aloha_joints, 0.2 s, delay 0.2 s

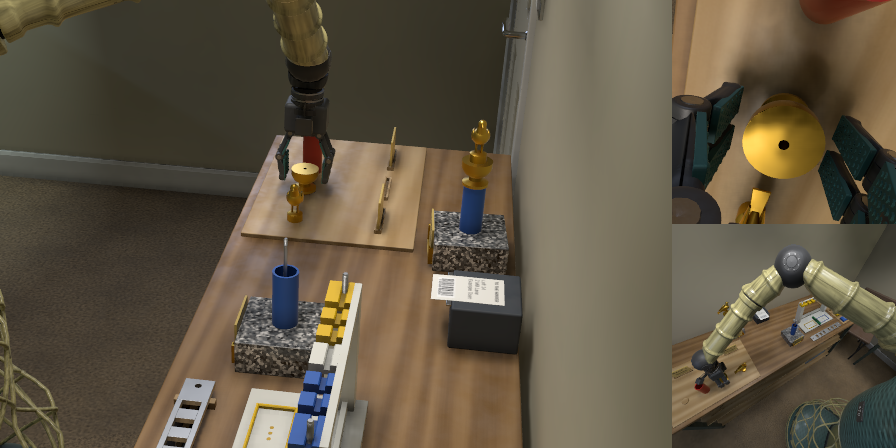R joints 107 -1 41 82 122 47 -3, 770 114 48, -1 0 -100, 90 -43 -1, 71. Torso joints 731. Camera 192 -1682 940, 30 83 -47, 95 -32 4
[1.862, -0.009, 0.708, 1.437, 2.131, 0.823, -0.049, 0.63, 0.731]

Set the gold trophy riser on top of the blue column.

[1.861, -0.009, 0.709, 1.436, 2.131, 0.823, -0.050, 0.38, 0.731]
